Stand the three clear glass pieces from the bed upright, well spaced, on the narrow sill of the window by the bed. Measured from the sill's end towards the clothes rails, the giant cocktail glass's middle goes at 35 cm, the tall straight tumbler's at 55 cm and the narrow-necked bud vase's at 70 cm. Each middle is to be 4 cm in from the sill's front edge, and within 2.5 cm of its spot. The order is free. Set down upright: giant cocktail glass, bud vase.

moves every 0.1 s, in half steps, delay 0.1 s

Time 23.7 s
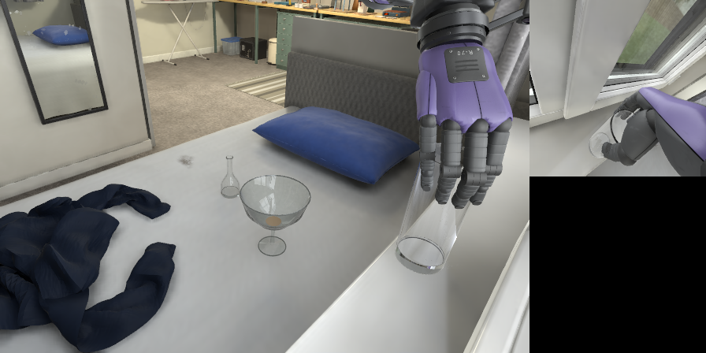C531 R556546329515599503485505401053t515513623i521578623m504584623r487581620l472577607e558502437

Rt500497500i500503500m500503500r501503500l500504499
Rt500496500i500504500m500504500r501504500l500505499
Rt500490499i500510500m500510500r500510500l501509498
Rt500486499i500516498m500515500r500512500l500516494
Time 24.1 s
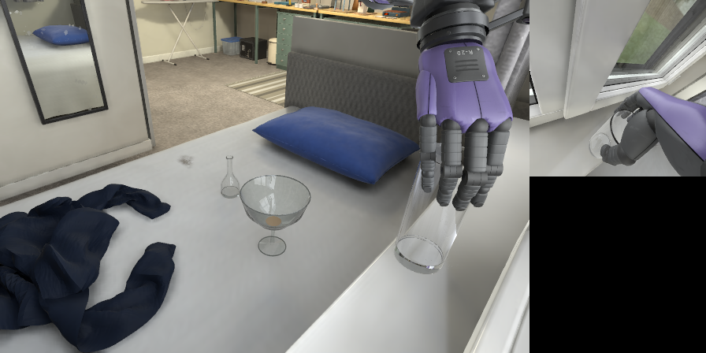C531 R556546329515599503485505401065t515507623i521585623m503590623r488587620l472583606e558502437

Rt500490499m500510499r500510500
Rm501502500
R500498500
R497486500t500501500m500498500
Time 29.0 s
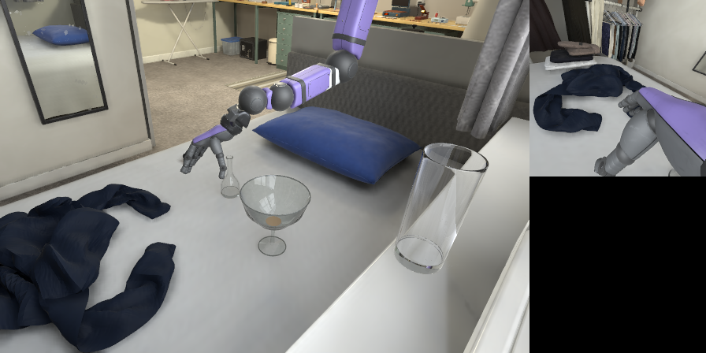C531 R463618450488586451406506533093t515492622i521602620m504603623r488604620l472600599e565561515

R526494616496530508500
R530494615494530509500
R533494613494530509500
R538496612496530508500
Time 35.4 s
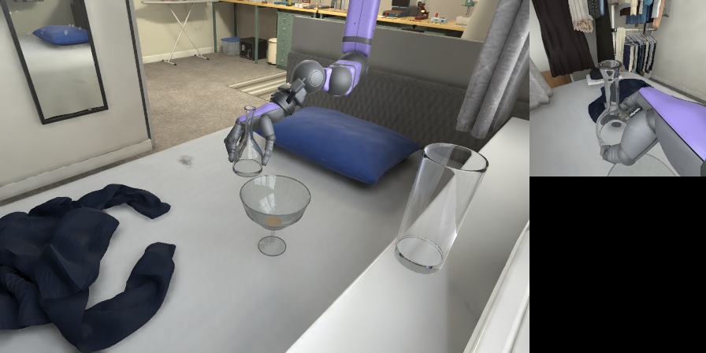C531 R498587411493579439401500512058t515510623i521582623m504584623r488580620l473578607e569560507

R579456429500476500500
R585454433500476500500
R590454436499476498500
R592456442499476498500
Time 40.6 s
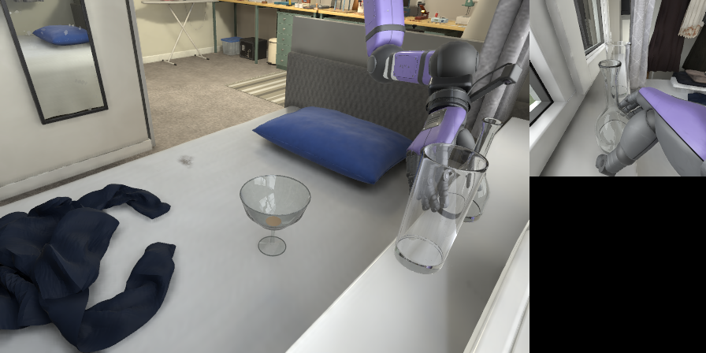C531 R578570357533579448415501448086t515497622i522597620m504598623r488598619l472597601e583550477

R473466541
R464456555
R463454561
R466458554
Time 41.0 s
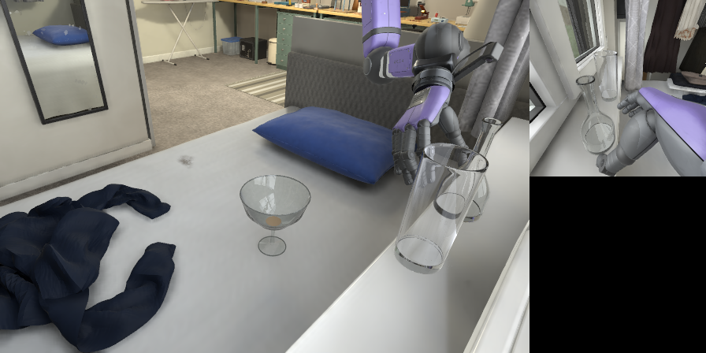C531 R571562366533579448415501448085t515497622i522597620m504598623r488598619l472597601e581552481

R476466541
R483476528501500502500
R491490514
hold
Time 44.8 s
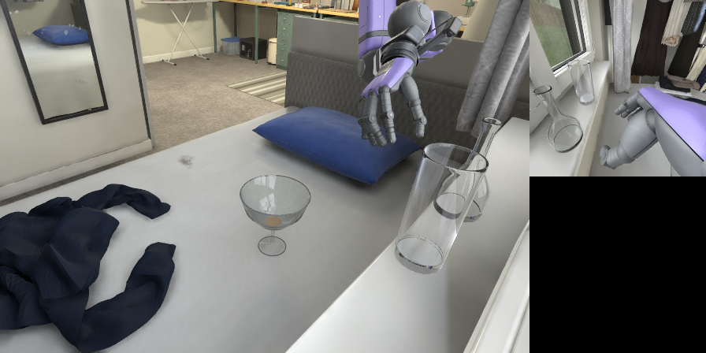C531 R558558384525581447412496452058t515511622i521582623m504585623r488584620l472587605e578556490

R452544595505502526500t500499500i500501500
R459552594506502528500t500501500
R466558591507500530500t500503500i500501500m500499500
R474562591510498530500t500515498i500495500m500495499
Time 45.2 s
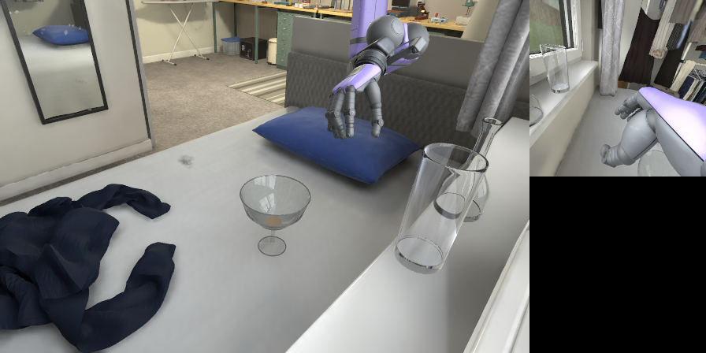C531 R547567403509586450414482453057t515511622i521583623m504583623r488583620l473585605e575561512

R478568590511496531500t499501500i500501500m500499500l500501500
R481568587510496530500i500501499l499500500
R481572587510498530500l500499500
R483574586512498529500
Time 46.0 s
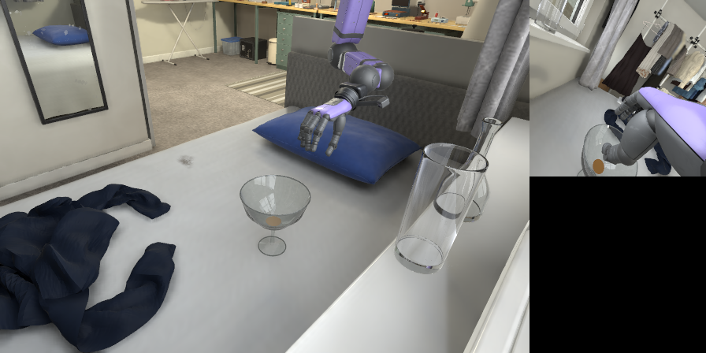C531 R537597438474590464429457445055t514513622i521583623m504582623r488583620l473584605e567557550

R483588533509500516500
R486578518506500511500
R491558502
R495540496501500502500
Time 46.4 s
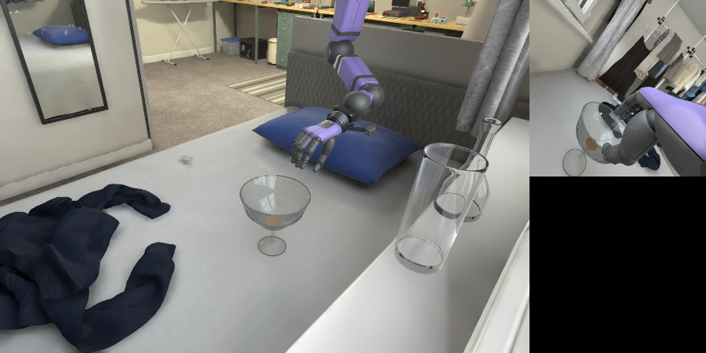C531 R533614445464588469433453443055t514513622i521583623m504582623r488583620l473584605e567557550

R498520497
hold
hold
hold
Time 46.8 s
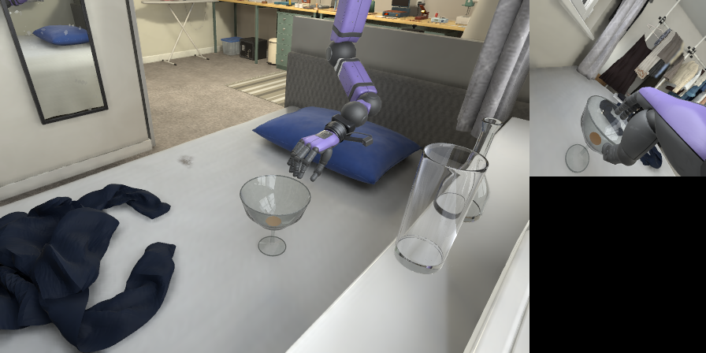C531 R533618444464588469433453443055t514513622i521583623m504582623r488583620l473584605e568558549

R497514500t501504500i500494501m500495500r500496500l500503500
R493530500t501512500i500486501m500488500r500488500l500496501
R490548497i500487500m500488500r500488500l500494502
R490558497t500508500i500495500m500494500r500495500l500492502
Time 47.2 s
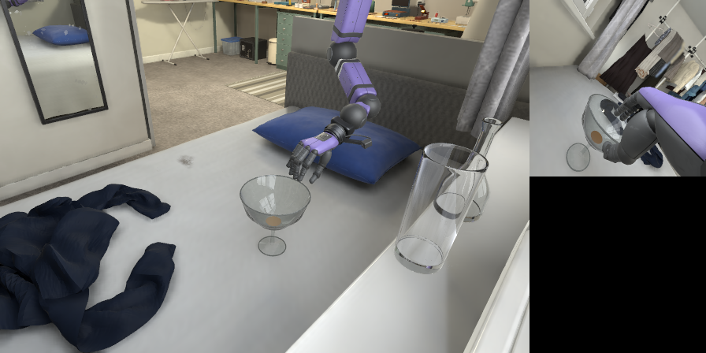C531 R532622444464588469433453443039t515520622i521574624m504574623r488575620l472583606e569558547

R491558494i500497500m500497500r500496500l500492501
R492548496t500503500l500495501
R494534495502500499500t500501499i500495499m500497499l500495500
R496524498t500501500i500499500m500499500
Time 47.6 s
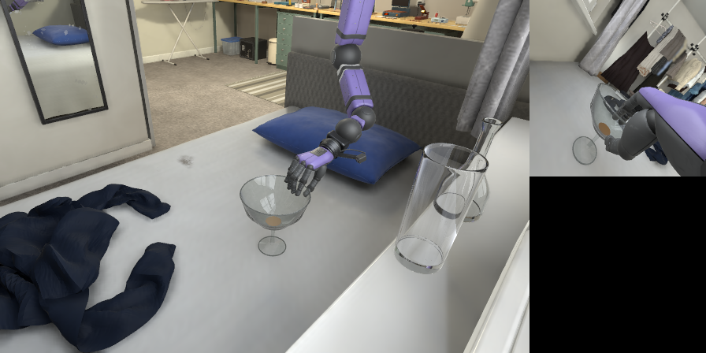C531 R530632443464588469433453443028t515526622i521569623m504569623r488570620l472574608e572560542

R499512498
Rl500499500
hold
hold
Rt500505500i500492499m500495500r500495500l500494500
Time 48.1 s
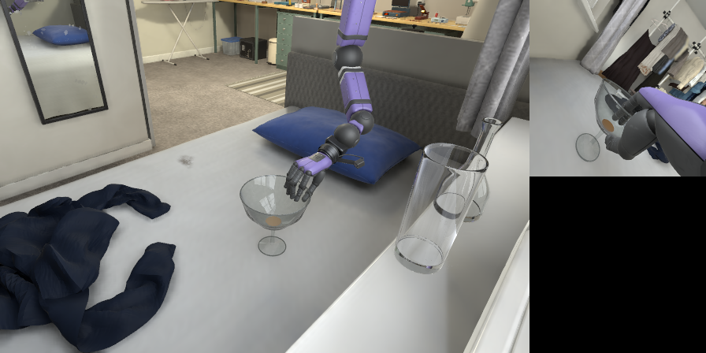C531 R530635443465589470433454443027t515526622i521568623m504568623r488569620l472571608e572560541

Rt500506500i500490499m500494500r500494500
Rt500506500i500495500m500494500r500494500l500494500
Rt500505499i500501500m500494499r500494500l500496500
Rt500505500m500494500r500494500l500496500
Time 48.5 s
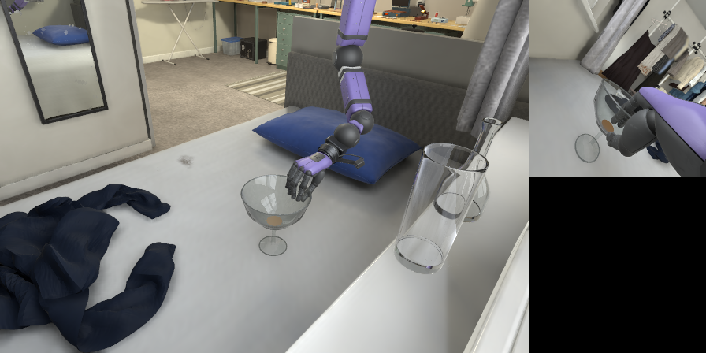C531 R530635443465589470433454443013t515533622i521561623m504561623r488562620l472564608e572560541

Rt500504500m500495500r500494500l500501500
Rt500504500m500495500r500494500
Rt499504500m500494500r500494500
Rt499504500
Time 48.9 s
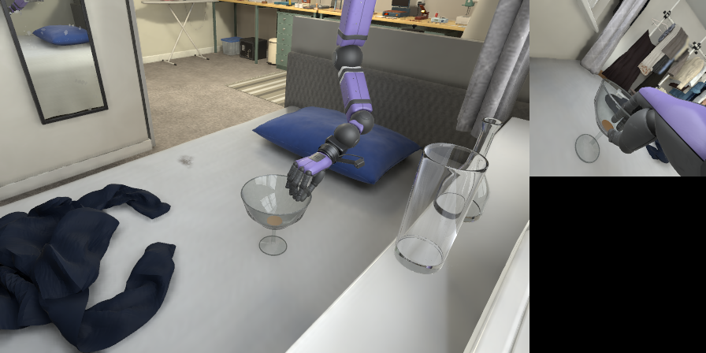C531 R530635443465589470433454443006t515538622i521563623m504554623r488554620l472565608e572560541

Rt500504500r500499500
Rt501507497i500496499m500497498r500498499
Rt503520490i500488497m500493496r500496498
Rt505531481i499482494m501489494r501493497l501499500
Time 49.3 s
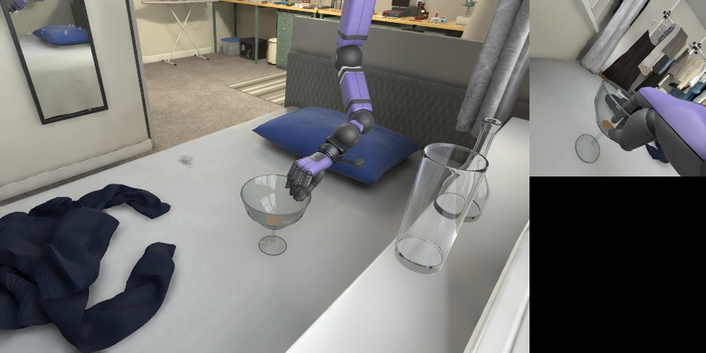C531 R530635443465589470433454442000t515541621i521558622m504553623r487553620l472565608e572560541

Rt505532479i499483494m501487493
R500496500t505531480
R500482500t504531481l500499500
R499462498498500501500r500497499
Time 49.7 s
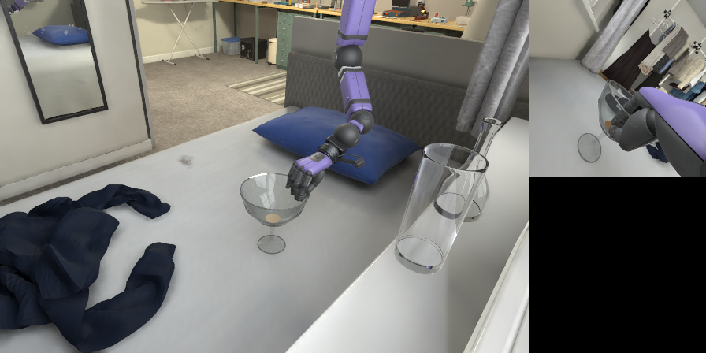C531 R530634443465589471432454442000t517542621i520557621m507551623r488549618l473564608e572560542

R499432496497500502500t503532480r500498499
R498406491497498502500
R498390481497494502500
R497388470500490503500
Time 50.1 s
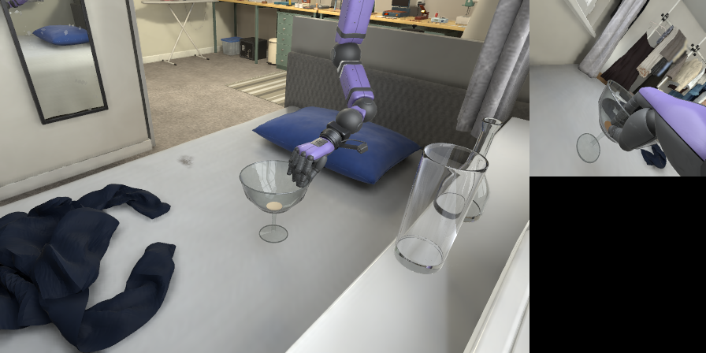C531 R530617441466589469433454442000t517542621i520556621m507551623r488549618l473563608e572558548

R499390456500488503500
R498394444498486504500
R497400434497486502500
R495406428498486501500
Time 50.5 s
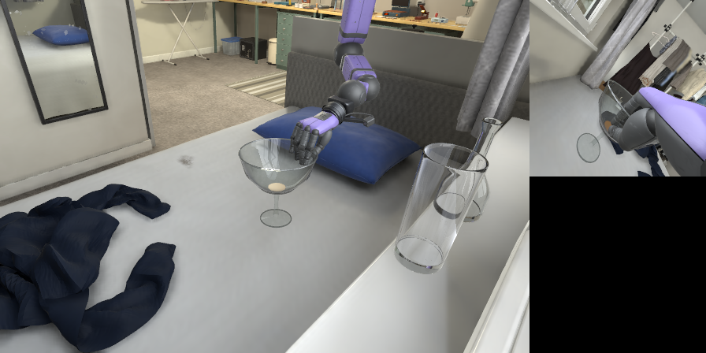C531 R530596431469589466439454436000t517542621i520556621m507551623r488549618l473563608e574559546

R498412421500484503500t502531480m498488493l500499500
R497414417498484504500
R497418414498484504500
R496420412497484502500m501490495r501499500l500499500
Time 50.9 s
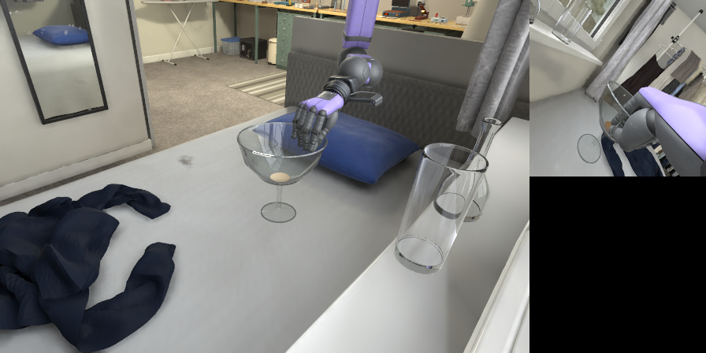C531 R529579414472589463447454429000t516542621i519557621m504551622r488549618l473562608e575561531

R497422414497484502500
R497422414497486502500
R498422411498486504500t501531481m498487493r500498499l500499500
R498420411500486503500
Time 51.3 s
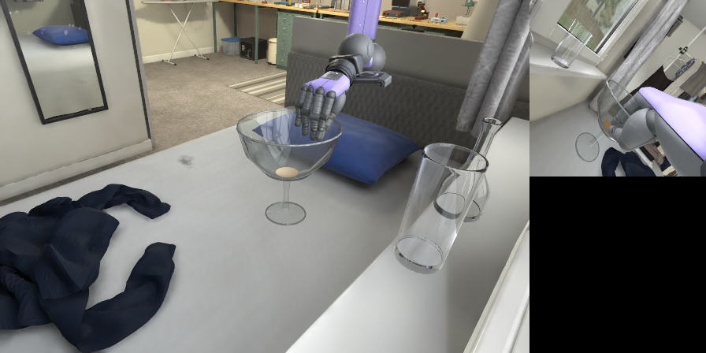C531 R529564396476588460455453424000t517542621i520556621m507551623r488550619l473561608e573561512

R497420414498488501500
R497420414498488501500m500489494l500499500
R496422412498488501500
R498422411497488502500
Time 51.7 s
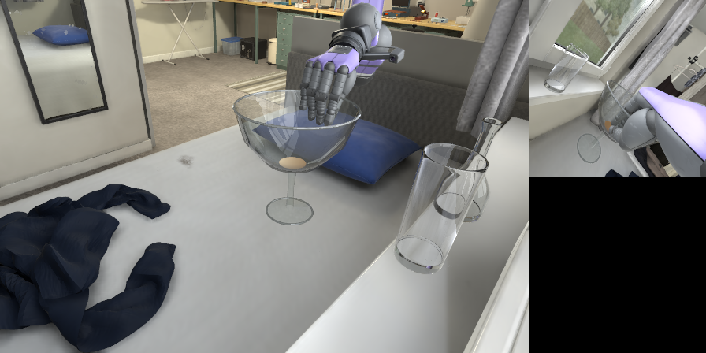C531 R529549378480589458462453420000t516542621i519556621m504551623r488550619l473560608e568556491

R498424408497488502500
R500430407498488501500
R498436401498488501500
R498444398498488501500
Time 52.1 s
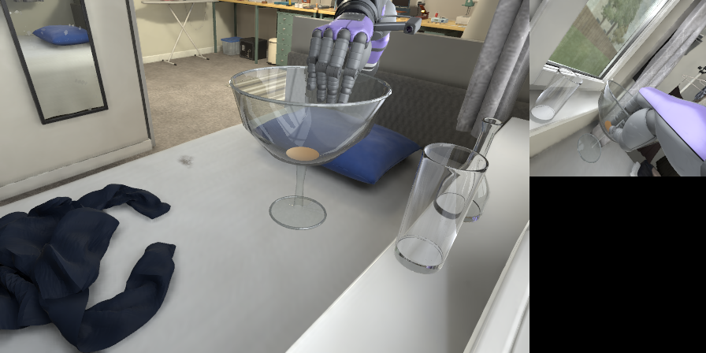C531 R529535359483589457468454417000t516542621i519556621m503551623r488550619l473560608e563546472

R499456393497490502500
R498468388496490501500
R498482386496490501500
R495490385497490500500t501531481i501483494m502490494l500499500
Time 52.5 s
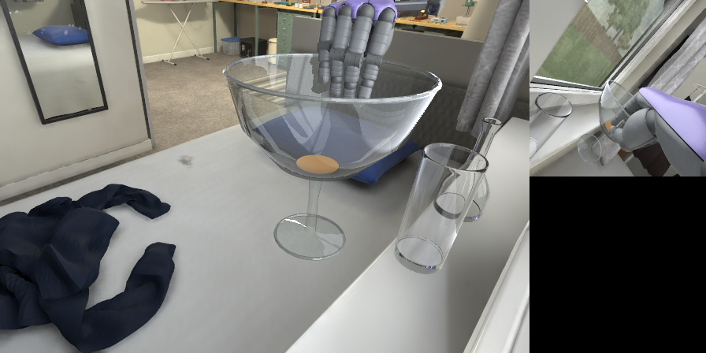C531 R528528336486588456474453415000t516542621i519556621m503551623r488550619l473560608e558532456

R499498390497492500500
R499504400496494501500t500531481i499484494m500489493
R502518420497494502500i497489496m497487492l500499500
R499528443
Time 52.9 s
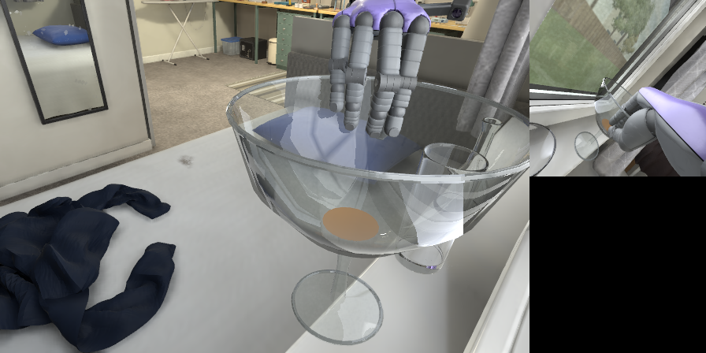C531 R528529316488589455478454414000t516541621i522555621m507551622r488551619l473559608e555514443

R500532470i498488496m498488493l500498500
R500526490
R500516500
Ri500486495m500489494l501498500
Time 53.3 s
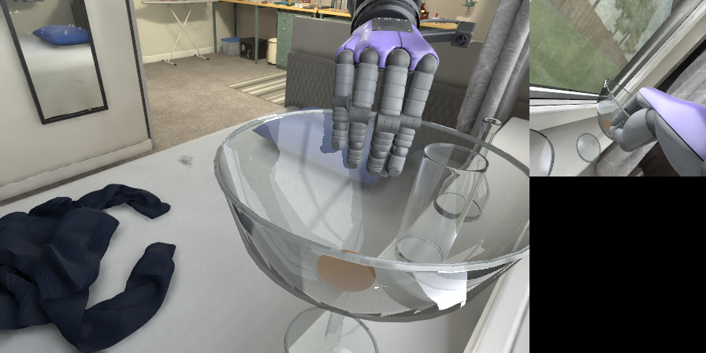C531 R528535313488589455479454414000t516541621i520555621m505551622r488550619l473558608e555510441

hold
hold
R499498498m502491495l499499500
R499502498
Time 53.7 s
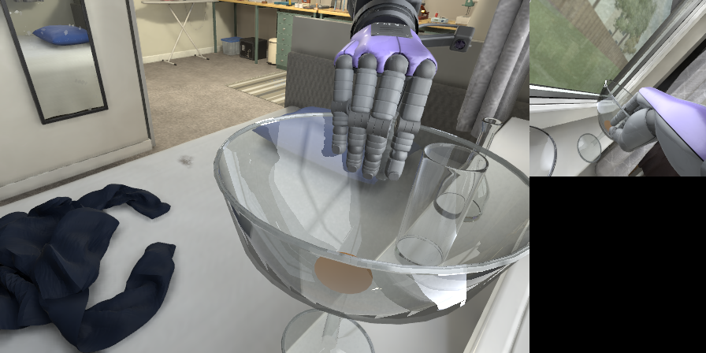C531 R528535313488588455479453414000t515541621i520555621m502550622r488550619l473557607e555510441

R499506498
R500510500497500500500l500498500
R500510500
R500510500
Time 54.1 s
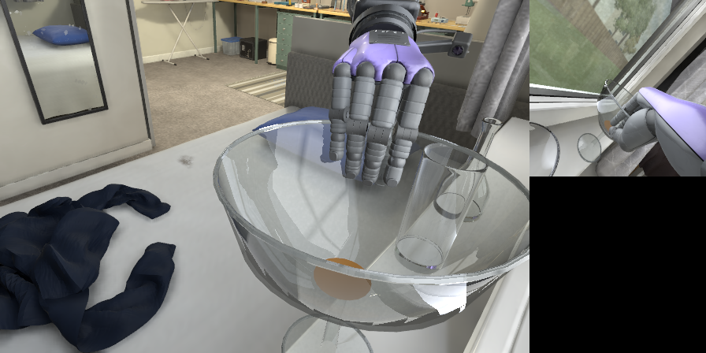C531 R528537313489588454479453414000t515541621i520555621m503550622r488550619l472556607e555510441

R500510500
R500510500
R499510498
R500508497
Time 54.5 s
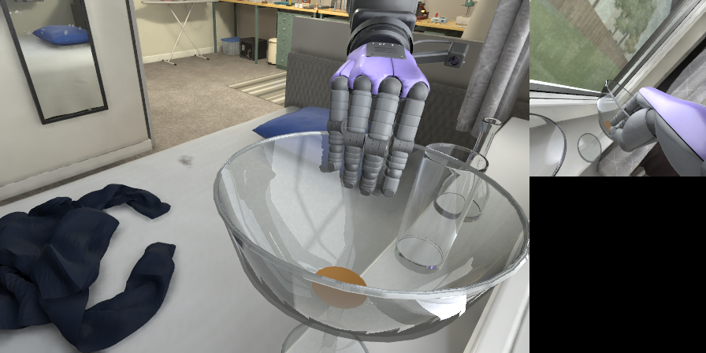C531 R528540313489588454479453414000t515541621i520555621m503550622r488550619l472555607e555511441

R500506497
R500510500
R500512500t500531481r500499500l501498500
R500496500
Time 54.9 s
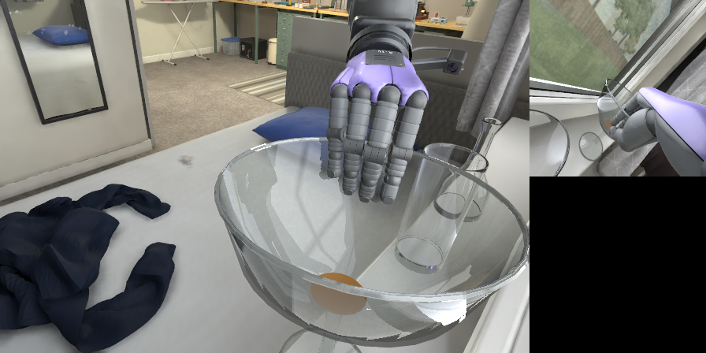C531 R528541312489588454479452415000t515542621i521555621m503551622r488550619l473555607e555511441

hold
R500492500
Rr500501500l499499500
hold
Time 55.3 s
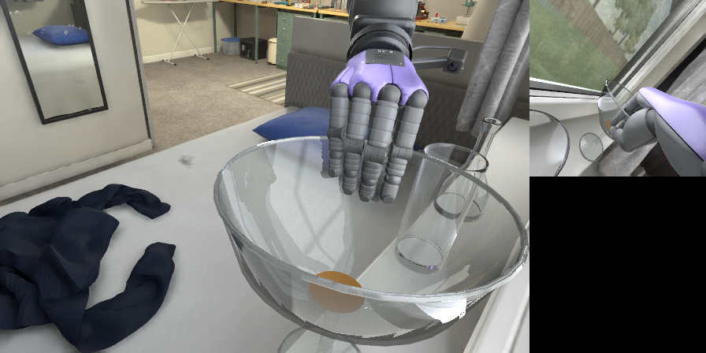C531 R528541312489588454479453414000t515541621i521555621m503551622r488550619l473554607e555511441

hold
R500500500500500500500t499518491i500492497m501495497r500499500
Rt500502500i500499500m500499500l501500500
Rt500498500i500501500m500501500r500501500l500501500
Rt500497500i500502501m500502500r500503500l499503500
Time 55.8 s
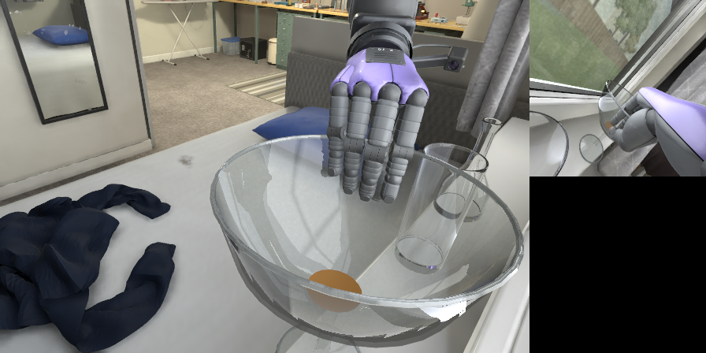C531 R528540312489588455479453414000t516539622i521558622m503552623r488550619l473555607e555510441

R500502500t499497499i500502500m500504499r500505500l499504501
Rt499494500i500506501m500510500r500513501l500509501
Rt500484500i500515501m500513500r500515501l501512501
Rt500483500i500520500m501515500r500516500l500517500
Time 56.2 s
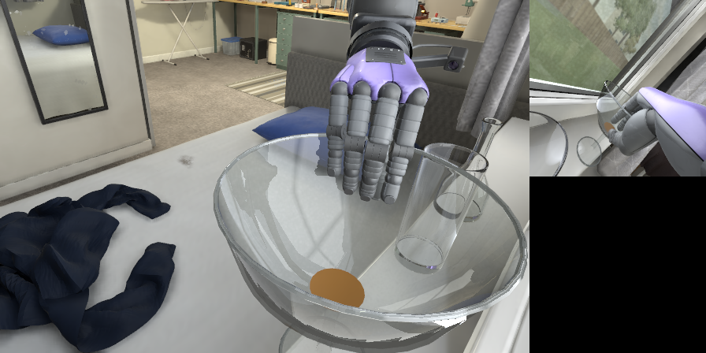C531 R528541312489588454479453414017t515531621i521566623m503561622r488563620l473564608e555510441

Rt500488501i500511500m501514501r500509499l500512499
Ri500502499r500508499l500508499
hold
Rm500501500
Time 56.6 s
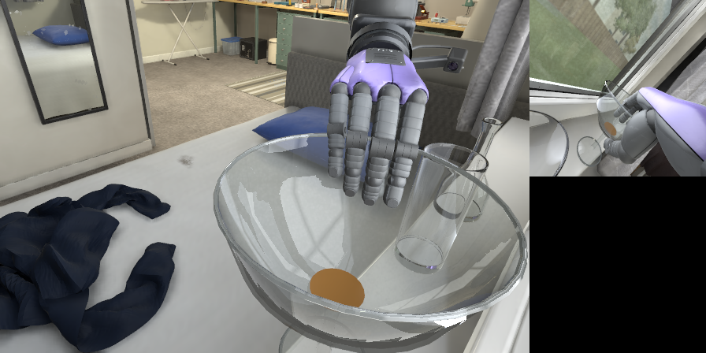C531 R528541312489588454479453414041t515519622i521575623m504575623r488575619l473577607e555510441

R500494500
R500480503t500501500
R500460507
R501438512
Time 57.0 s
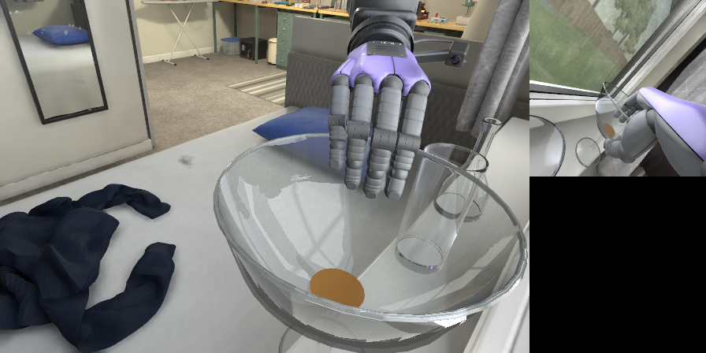C531 R528537313489588454479453414040t515520622i521575623m504575623r488576619l473577607e555511442

R498426527498502501500
R489426548492504503500
R483450573485504504500
R477476588481506505500
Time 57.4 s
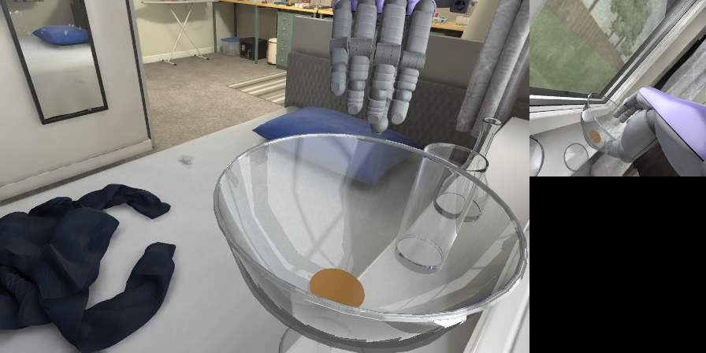C531 R526523322486585450478448418040t515520622i521575623m504575623r488576619l473577607e555521447

R476494591481506505500
R481500580484506505500
R487498563488504504500
R496498544491502502500
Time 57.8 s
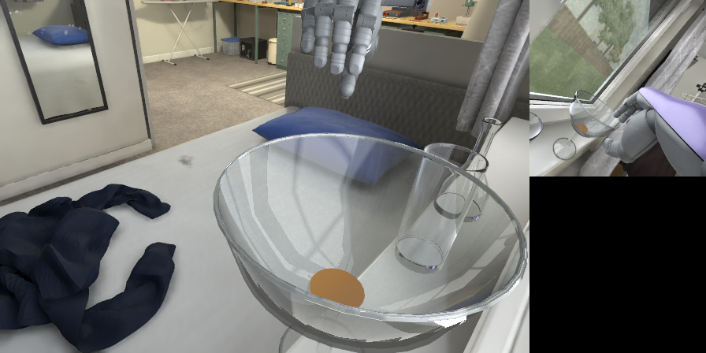C531 R522521338482579441477438425040t515520622i521575623m504575623r488576619l473577607e556536461

R495498526494502502500
R498500511
R500500503500500500500
hold
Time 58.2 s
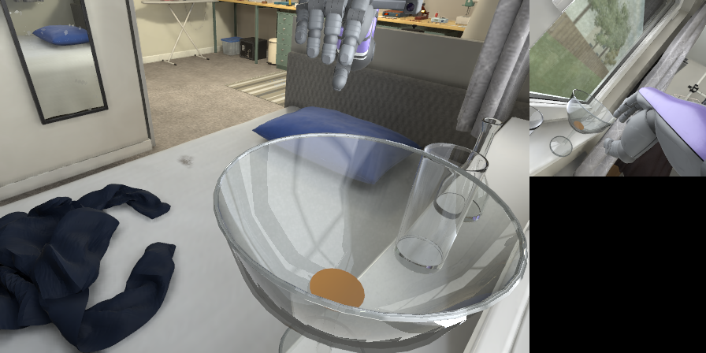C531 R522521341481577439476436427040t515520622i521575623m504575623r488576619l473577607e556539464

R499500498
hold
hold
hold
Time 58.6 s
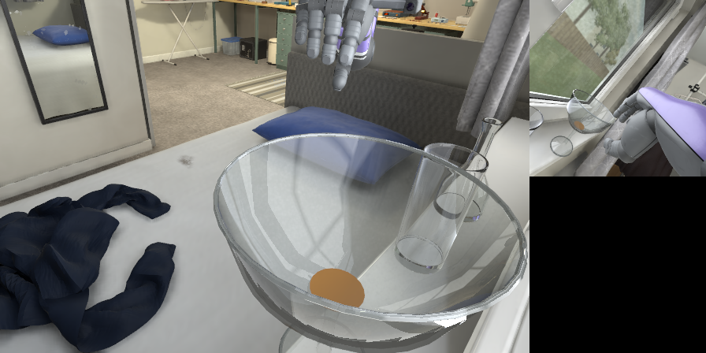C531 R521521341481577439476436427040t515520622i521575623m504575623r488576619l473577607e556539464

hold
hold
hold
hold
